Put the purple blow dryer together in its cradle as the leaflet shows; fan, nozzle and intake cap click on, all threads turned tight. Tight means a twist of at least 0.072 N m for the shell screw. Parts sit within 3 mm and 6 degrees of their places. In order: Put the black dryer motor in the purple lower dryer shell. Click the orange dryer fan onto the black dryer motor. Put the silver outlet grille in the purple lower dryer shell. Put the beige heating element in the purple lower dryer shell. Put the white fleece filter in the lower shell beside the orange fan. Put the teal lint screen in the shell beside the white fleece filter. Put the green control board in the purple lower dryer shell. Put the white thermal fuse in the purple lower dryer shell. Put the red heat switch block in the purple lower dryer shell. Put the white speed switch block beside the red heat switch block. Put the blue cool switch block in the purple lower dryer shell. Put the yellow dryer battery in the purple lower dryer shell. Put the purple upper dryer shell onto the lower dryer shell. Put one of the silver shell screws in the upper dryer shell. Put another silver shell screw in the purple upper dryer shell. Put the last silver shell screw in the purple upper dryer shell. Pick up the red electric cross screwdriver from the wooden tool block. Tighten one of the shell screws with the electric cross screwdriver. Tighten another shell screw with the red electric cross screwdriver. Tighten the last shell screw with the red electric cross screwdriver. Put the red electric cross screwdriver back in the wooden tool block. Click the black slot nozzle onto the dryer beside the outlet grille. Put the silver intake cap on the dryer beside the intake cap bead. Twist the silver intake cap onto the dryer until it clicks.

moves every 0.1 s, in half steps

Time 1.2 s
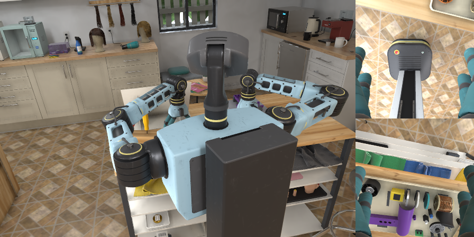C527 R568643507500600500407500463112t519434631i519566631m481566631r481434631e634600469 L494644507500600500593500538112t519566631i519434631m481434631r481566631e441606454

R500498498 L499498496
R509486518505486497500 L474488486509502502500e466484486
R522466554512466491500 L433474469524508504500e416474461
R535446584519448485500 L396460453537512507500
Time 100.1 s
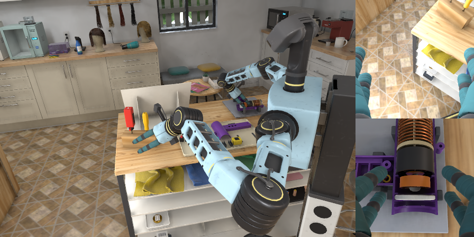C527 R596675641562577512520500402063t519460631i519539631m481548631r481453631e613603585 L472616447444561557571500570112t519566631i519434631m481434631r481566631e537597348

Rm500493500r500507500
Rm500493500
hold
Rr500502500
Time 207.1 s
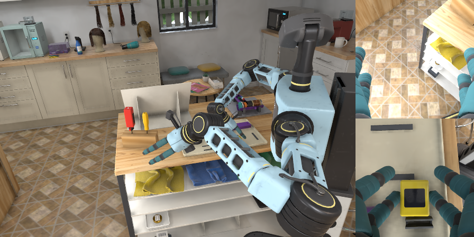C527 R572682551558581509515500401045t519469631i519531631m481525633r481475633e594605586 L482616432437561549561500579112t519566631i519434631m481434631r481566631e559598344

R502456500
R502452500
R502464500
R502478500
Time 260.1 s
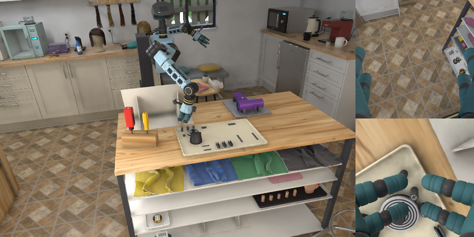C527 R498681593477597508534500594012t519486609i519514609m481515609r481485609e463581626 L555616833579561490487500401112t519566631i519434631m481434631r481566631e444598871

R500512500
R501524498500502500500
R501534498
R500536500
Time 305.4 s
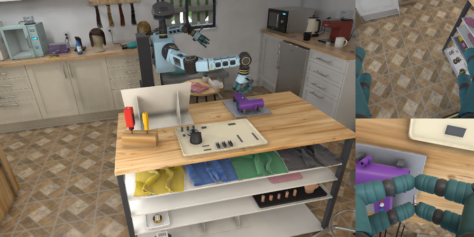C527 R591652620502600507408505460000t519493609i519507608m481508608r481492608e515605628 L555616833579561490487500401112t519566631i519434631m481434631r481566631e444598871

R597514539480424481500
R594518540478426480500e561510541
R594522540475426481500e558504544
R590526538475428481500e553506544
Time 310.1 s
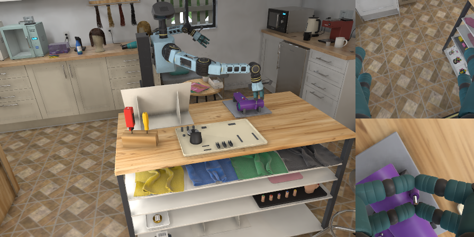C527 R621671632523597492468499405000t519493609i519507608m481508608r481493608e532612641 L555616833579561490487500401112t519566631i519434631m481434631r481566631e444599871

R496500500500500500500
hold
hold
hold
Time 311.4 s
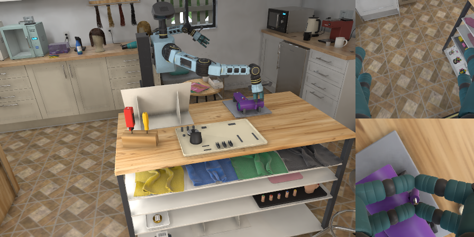C527 R621674632523597492468499405000t519493609i519507608m481508608r481493608e532613642 L555616833579561490487500401112t519566631i519434631m481434631r481566631e444599871

R497512501
R497510501
hold
hold
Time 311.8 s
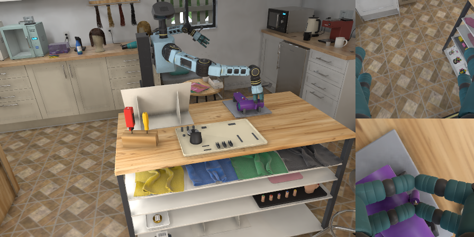C527 R621675632523597492468499405000t519493609i519507608m481508608r481493608e532614642 L555616833579561490487500401112t519566631i519434631m481434631r481566631e444599871

hold
hold
hold
Rt500499500i500501500m500500499r500499500
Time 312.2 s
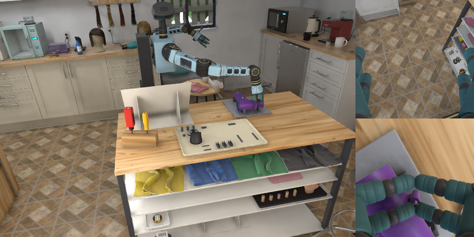C527 R621675632523597492468499405000t519493609i519507608m481508608r481493608e532614642 L555616833579561490487500401112t519566631i519434631m481434631r481566631e444599871

Rt500495500i500505500m500504500r500496500
Rt500493501i500507501m500507501r500493501
Rt500494500
Rt500496500
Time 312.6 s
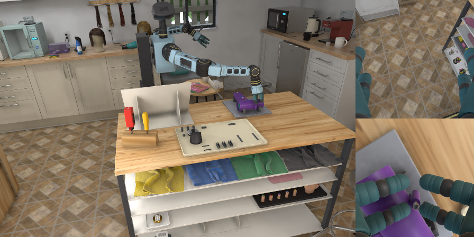C527 R621675632523597492468499405010t519487609i519513609m481513609r481487609e532614642 L555616833579561490487500401112t519566631i519434631m481434631r481566631e444599871

Ri500502500r500498500
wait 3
R497484501
R497468501
R498448499
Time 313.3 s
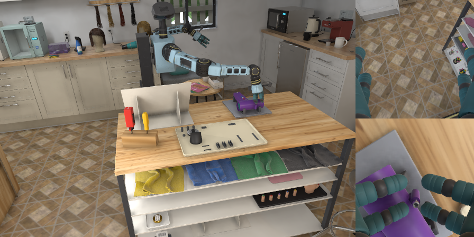C527 R621674632523597492468499405013t519485609i519514609m481514609r481485609e532613641 L555616833579561490487500401112t519566631i519434631m481434631r481566631e444599871

R496438498
R496448498
hold
hold
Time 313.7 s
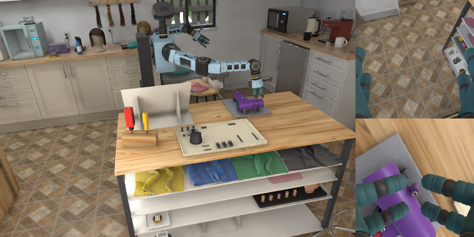C527 R621666632523597492468499405013t519485609i519514609m481514609r481485609e531611640 L555616833579561490487500401112t519566631i519434631m481434631r481566631e444599871

hold
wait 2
R497498501t500498503i500502503m500502503r500498503
Rt500488513i500512513m500512513r500488513
Rt500471522i500531522m500531522r500469522
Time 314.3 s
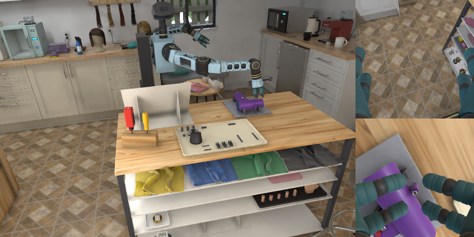C527 R621665632523597492468499405019t519482614i519517613m481517613r481482613e531610640 L555616833579561490487500401112t519566631i519434631m481434631r481566631e444599871

Rt500460519i500544519m500544519r500457519
Rt500462509i500539510m500539510r500461510
Rt500477500m500524501r500476501
Rt500490498i500512498m500512498r500488498
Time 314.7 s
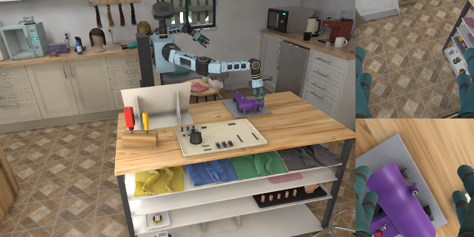C527 R621665632523597492468499405108t518437632i519561632m481561632r481439632e531610640 L555616833579561490487500401112t519566631i519434631m481434631r481566631e444599871

Ri500505499r500495499
hold
R489498515504512502500t500512500i500488500m500488500r500512500
R473496539507534505500i500488500m500488500r500512500
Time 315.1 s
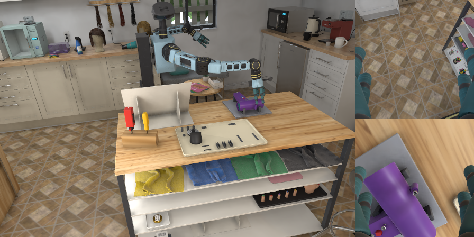C527 R621665632523597492467500406110t518437632i519564632m481564631r481437631e531610640 L555616833579561490487500401112t519566631i519434631m481434631r481566631e444599871

R458494563511554509500t500511500i500489500m500489500r500511500
R448494576513568510500t500510499i500490499m500490499r500510499
R445494583514574513500t500511500i500490500m500489500r500511500
R445494585514576513500t500511500i500489500m500489500r500511500
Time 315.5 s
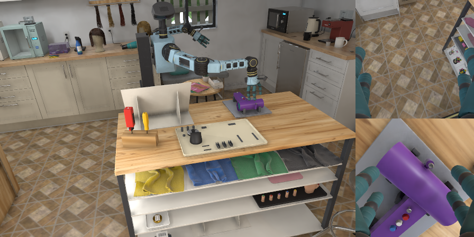C527 R614665643516598492438503421080t518453631i519549631m481549631r481451631e529610638 L555616833579561490487500401112t519566631i519434631m481434631r481566631e444599871

R445494585516576513500t500510500i500489500m500488500r500512500
R444494583516576513500t500504500i500491500m500496500r500504500
R444496581516574513500t500504500i500496500m500496500r500504500
R445502579514572513500t500501500i500499500
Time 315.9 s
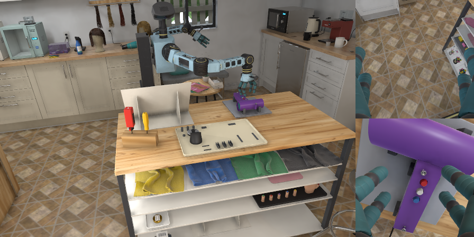C527 R605664656507600495411504454061t519461631i519539631m481540631r481460631e528611637 L555616833579561490487500401112t519566631i519434631m481434631r481566631e444599871

R454516568512560512500t500507499i500492499m500490499r500510499
R470538546510540508500t500501500i500498500m500498500r500502500
R484544523
R492534510503508503500i500502500
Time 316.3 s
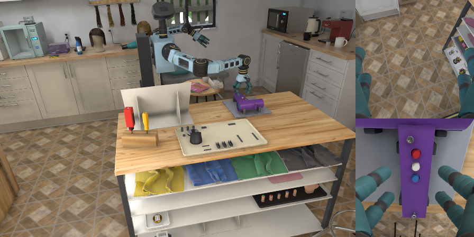C527 R599669665501600500402501479055t519464631i519536631m481536631r481464631e527613637 L555616833579561490487500401112t519566631i519434631m481434631r481566631e444599871

hold
hold
hold
hold
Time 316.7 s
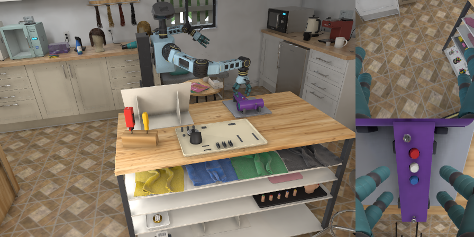C527 R599671665500600500402500480057t519463631i519537631m481537631r481463631e527613637 L555616833579561490487500401112t519566631i519434631m481434631r481566631e444599871

R498510499500502500500
R500520500
R500528500
R500532500500502500500
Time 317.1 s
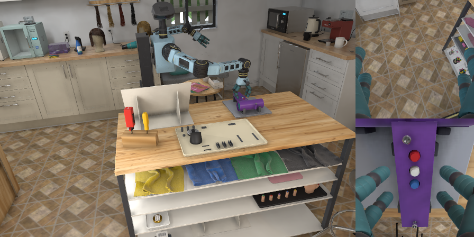C527 R599674665500600500402500481057t519463631i519537631m481537631r481463631e528614638 L555616833579561490487500401112t519566631i519434631m481434631r481566631e444599871

R497532501
R496530500
R497526501
R498520499
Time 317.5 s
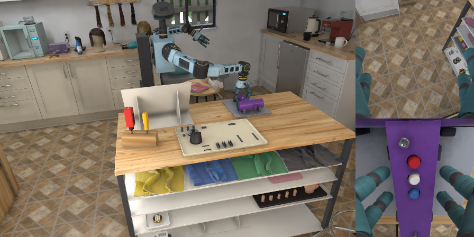C527 R599679665500600500402500481057t519463631i519537631m481537631r481463631e528616638 L555616833579561490487500401112t519566631i519434631m481434631r481566631e444599871

hold
hold
hold
hold
Rt500508500i500491500m500491500r500509500
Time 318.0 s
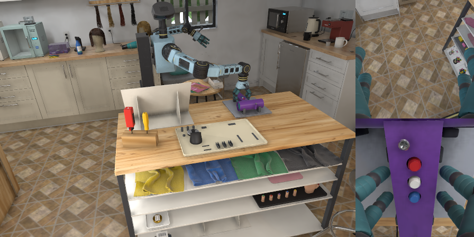C527 R599680665500600500402500481057t519464631i519537631m481537631r481463631e528616638 L555616833579561490487500401112t519566631i519434631m481434631r481566631e444599871

Rt500510500i500490500m500490500r500510500
hold
hold
Rt500505499i500495499m500495499r500505499
Rt500507499i500492499m500492499r500508499
Rt500509498i500489498m500490498r500510498
Rt500510498i500487498m500488498r500512498
Rt500512497i500485497m500486497r500513497
Rt500512497i500484497m500484496r500514496
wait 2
Rt500489500i500510500m500510500r500491500
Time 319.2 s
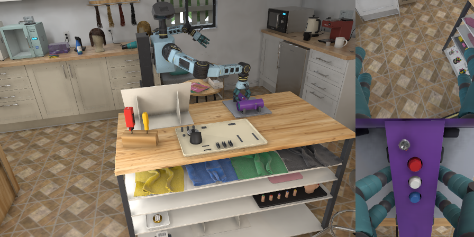C527 R599680665500600500402500481040t519472631i519529632m481529631r481472631e528616638 L555616833579561490487500401112t519566631i519434631m481434631r481566631e444599871

Rt500482499i500514499m500515499r500486500
Rt500477498i500515500m500516500r500483500
Rt500493500i500506500m500507500r500492500
Rt500506501i500498500m500497500r500502500
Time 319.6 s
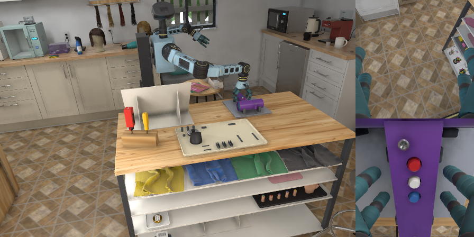C527 R599680665500600500402500481073t519452630i519542631m481542631r481457631e528616638 L555616833579561490487500401112t519566631i519434631m481434631r481566631e444599871

Rt500511501i500494500m500494500r500506500
Rt500508500m500494500r500506500
Rt500504500
hold
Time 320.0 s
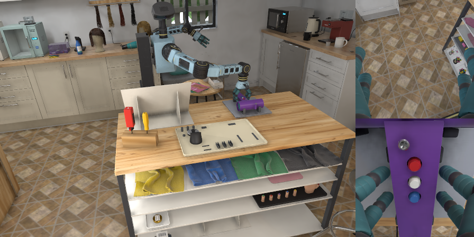C527 R599680665500600500402500481056t519464631i519536632m481536631r481464631e528616638 L555616833579561490487500401112t519566631i519434631m481434631r481566631e444599871

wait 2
R497480501t500505500i500495500m500495500r500505500
R496458498
R487426484500508500500t500505500i500495500m500495500r500505500
R472406462500518500500t500504499i500494499m500494499r500506499
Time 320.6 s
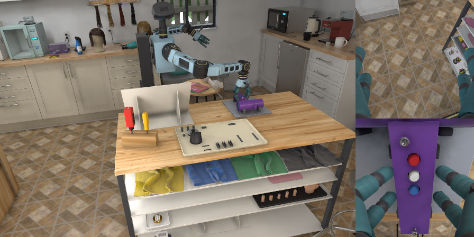C527 R599675665500600500402500482047t519469631i519532632m481532631r481468631e527615637 L555617833579561490487500401112t519566631i519434631m481434631r481566631e444599871

R451400430500534500500t500510498i500485497m500485497r500515497
R434404403500548500500t500501500i500499500m500499500r500501500
R421410384499556502500t500498501m500503501
R412416374499562502500t500495501m500507501
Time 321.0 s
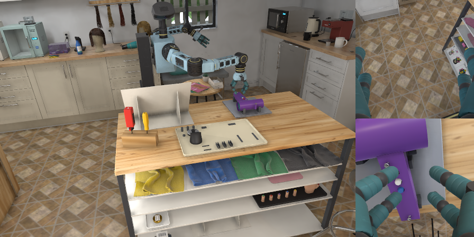C527 R590659652501600500400501504038t519472631i519526631m481526631r481473631e517608629 L555616833579561489487500401112t519566631i519434631m481434631r481566631e444599871

R406424372499564502500i500504500
R401436369501566503500
R397448368501568503500r500499500
R393460368501570503500
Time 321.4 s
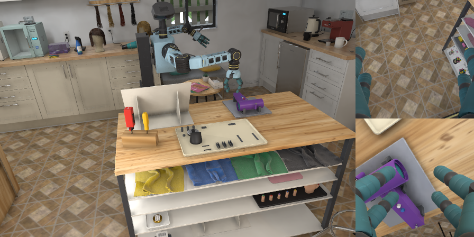C527 R575649631501600500408501539044t519470631i519530631m481530631r481471631e499600622 L555616833579561489487500401112t519566631i519434631m481434631r481566631e444599871

R388470368499572502500e388460488
R384474369499574502500e396466495
R380472373500574500500e397470502
R378468377500572500500e406472508
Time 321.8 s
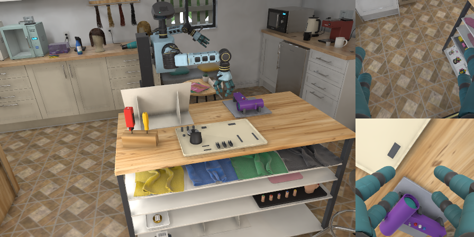C527 R558644610500600500431500572044t519470631i519530631m481530631r481470631e482593620 L555616833579561489487500401112t519566631i519434631m481434631r481566631e444598871

R375460384500570500500e412474513
R372450392499570502500e419478516
R369442399499568502500
R366436405499568502500
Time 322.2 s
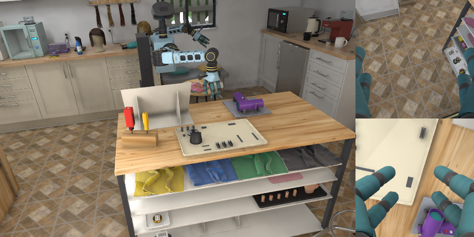C527 R538637592501600500464500593044t519470631i519530631m481530631r481470631e468589623 L555616833579561489487500401112t519566631i519434631m481434631r481566631e444598871

R366436407499568502500
R364438410499568502500
R362448411499568502500e459484520
R356460413499570502500e464490518
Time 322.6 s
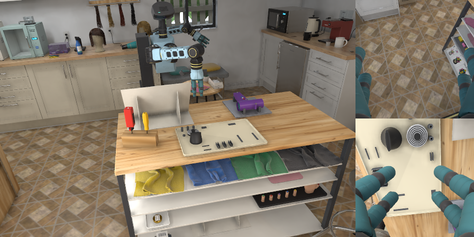C527 R516627577501600500501500600044t519470631i519530631m481530631r481470631e459586626 L555616833579561490487500401112t519566631i519434631m481434631r481566631e444598871

R352478414499570502500
R348492417499570502500
R346502418499570502500
R352506423499568502500
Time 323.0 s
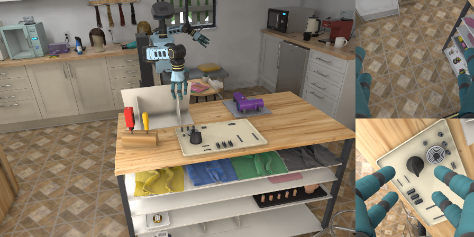C527 R492625563501600501539499592044t519470631i519530631m481530631r481470631e455585628 L555616833579561489487500401112t519566631i519434631m481434631r481566631e444598871

R393506446499550502500
R439504470
hold
hold
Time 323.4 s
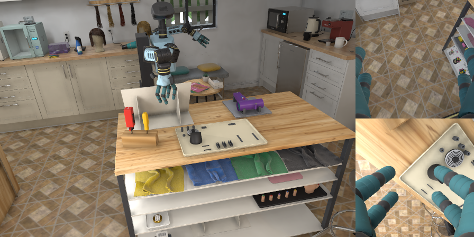C527 R478626556501600501558499582044t519470631i519530631m481530631r481470631e456585628 L555616833579561490487500401112t519566631i519434631m481434631r481566631e444598871

hold
hold
B500501495
B499503482
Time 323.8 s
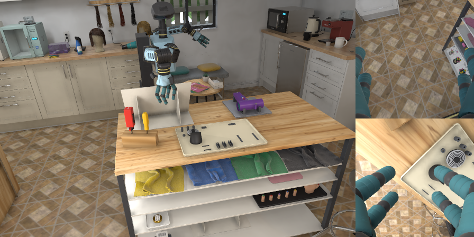C527 R478626556500600501558499581044t519470631i519530631m481530631r481470631e456585628 L556616832579561489486500401112t519566631i519434631m481434631r481566631e445598871

B498506464
B498509449
B498511440
B498511439
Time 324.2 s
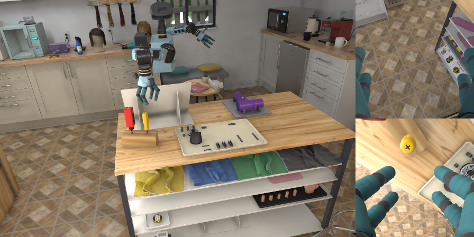C527 R450626558500600500569499573044t519470631i519530631m481530631r481470631e438585632 L565616821577561479473500404112t519566631i519434631m481434631r481566631e461598875

B498510445
B498507459
B499504478
hold
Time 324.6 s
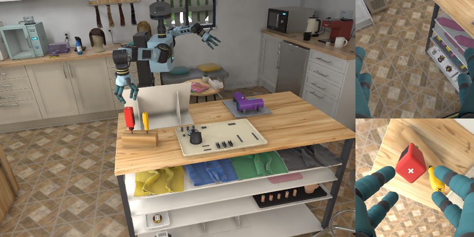C527 R426626563501600500577499564044t519470631i519530631m481530631r481470631e424585638 L573616810573561469461500408112t519566631i519434631m481434631r481566631e476598876

hold
hold
hold
hold
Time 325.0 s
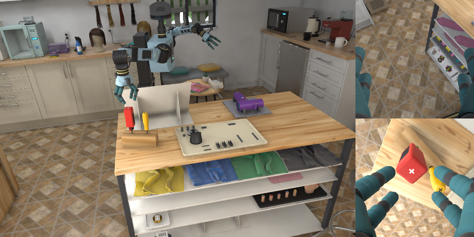C527 R427626563500600500577499564044t519470631i519530631m481530631r481470631e424585638 L573616810573561469461500408112t519566631i519434631m481434631r481566631e476598876

E503500
E521498
E551495
E584491
